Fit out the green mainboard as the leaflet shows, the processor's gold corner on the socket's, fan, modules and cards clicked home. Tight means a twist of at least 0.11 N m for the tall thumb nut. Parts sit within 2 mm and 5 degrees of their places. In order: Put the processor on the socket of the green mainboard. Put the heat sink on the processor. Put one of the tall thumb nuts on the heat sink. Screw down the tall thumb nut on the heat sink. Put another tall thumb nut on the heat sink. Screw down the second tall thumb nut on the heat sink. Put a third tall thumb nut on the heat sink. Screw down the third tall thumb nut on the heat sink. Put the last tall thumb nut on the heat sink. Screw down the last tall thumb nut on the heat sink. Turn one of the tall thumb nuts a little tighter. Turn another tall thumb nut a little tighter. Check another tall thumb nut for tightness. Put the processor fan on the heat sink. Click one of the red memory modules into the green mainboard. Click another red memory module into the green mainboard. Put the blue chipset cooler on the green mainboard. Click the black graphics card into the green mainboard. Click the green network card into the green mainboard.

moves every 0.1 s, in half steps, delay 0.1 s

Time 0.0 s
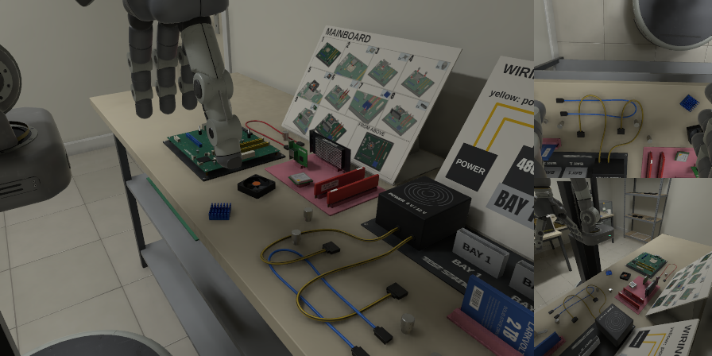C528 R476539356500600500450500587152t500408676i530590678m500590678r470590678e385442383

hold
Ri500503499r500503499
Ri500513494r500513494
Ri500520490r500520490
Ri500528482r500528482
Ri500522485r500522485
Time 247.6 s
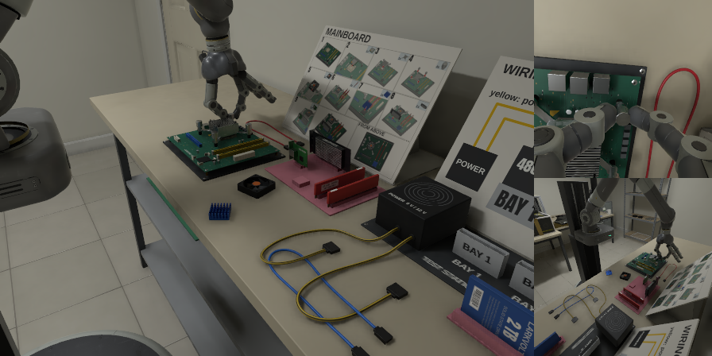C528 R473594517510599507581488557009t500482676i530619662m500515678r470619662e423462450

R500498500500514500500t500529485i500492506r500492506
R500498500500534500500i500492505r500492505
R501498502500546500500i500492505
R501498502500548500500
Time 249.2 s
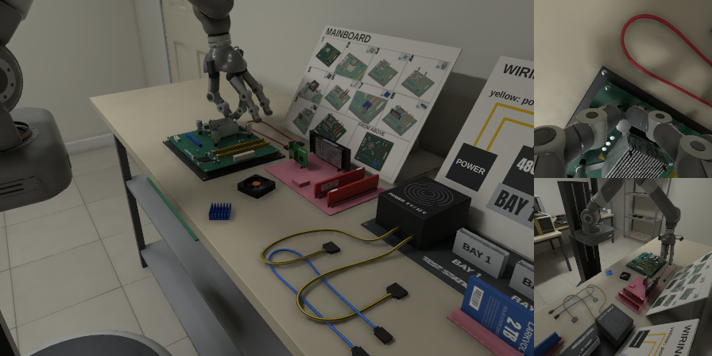C528 R473594519511599495587488453004t500485674i530596676m500513678r470595676e413467462

hold
hold
hold
Rt500522488i500499501m500466478r500499501
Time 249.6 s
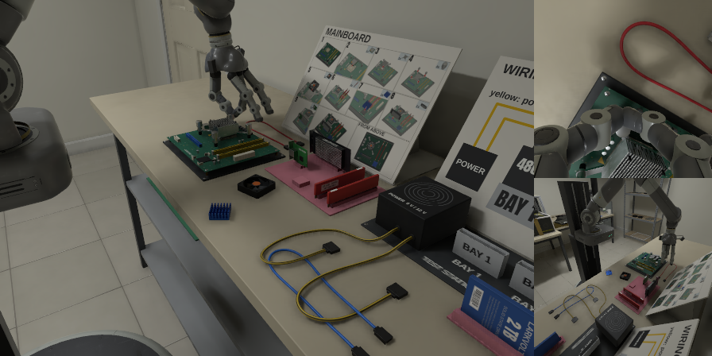C528 R474593521512599496587488453000t500490673i530596676m500506675r470595676e413467462

hold
Rt500520489i500501500m500469480r500501500
R493500486t500508495i500511494m500484490r500511494
Rt500491501i500521487m500507500r500520489
Rt500482503i500520488m500519503r500521487
Ri500516489m500521504r500517488
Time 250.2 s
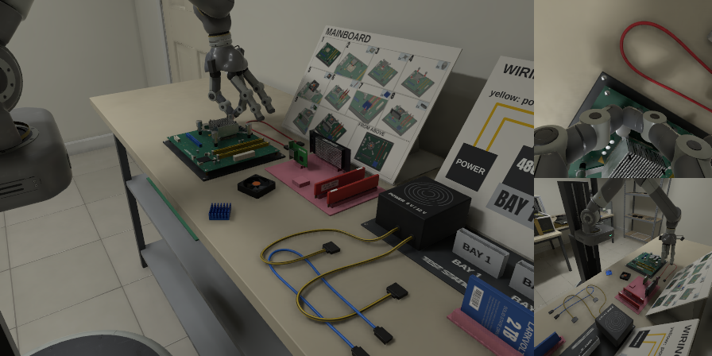C528 R474593521512599496587488453000t500488673i530604672m500507675r470604672e413467462

Rt500486502i500512490m500518503r500507494
Rt500494501i500508493m500507501r500506495
Rt500499500m500499500
Rt500501500
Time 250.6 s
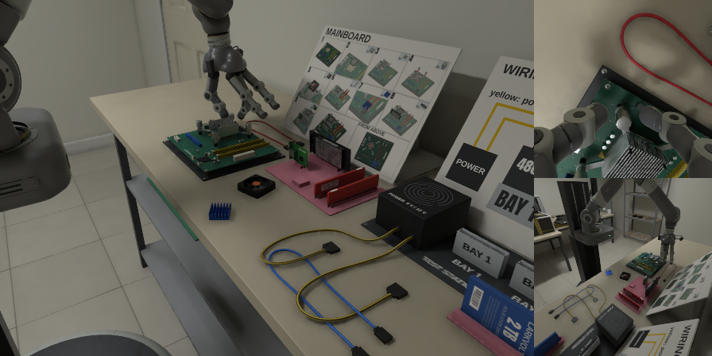C528 R473593519511599495587488453033t500472676i530622659m500528679r470616664e413467462

Rr500505496
Rm500498500r500505496
Rt500501500r500505496
R499490498t500502500r500504496
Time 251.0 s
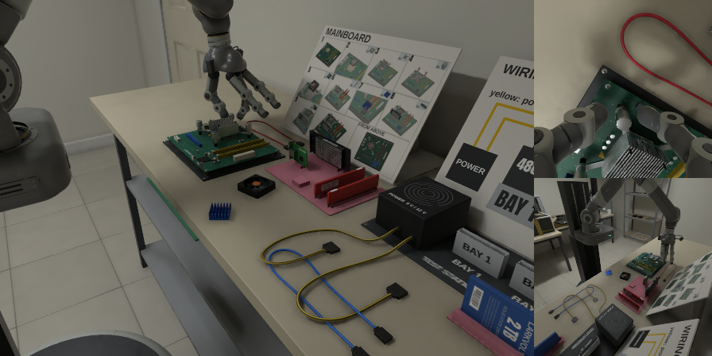C528 R473593519511599495587488453029t500473676i530625657m500525678r470620661e413467462

R497464492498500501500r500503497
R494446489498492501500
R489446487498468501500
R485460486498444501500
